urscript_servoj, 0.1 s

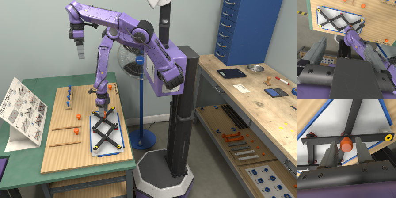R joints 116 -4 44 93 109 54 88, 438 30 97, 0 0 -100, -50 -86 0, 44. L joints 152 -2 32 56 29 -122 70, 521 75 529, 0 0 -100, 0 -100 0, 94. Torso joints 821. Base. Camera 474 1289 1001, -21 -81 -54, -97 24 2
servoj([2.0256, -0.0717, 0.7734, 1.6265, 1.9038, 0.9438, 1.5442]) # right
rq_move(136) # right
servoj([2.6516, -0.0317, 0.5612, 0.9818, 0.5018, -2.1274, 1.2165]) # left
rq_move(0) # left
set_torso([0.821])
set_base([0.000, 0.000, 0.0000])

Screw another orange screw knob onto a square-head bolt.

servoj([2.0725, -0.0420, 0.7985, 1.6562, 1.9138, 0.9812, 1.5132]) # right
servoj([2.6523, -0.0317, 0.5614, 0.9829, 0.5016, -2.1268, 1.2166]) # left
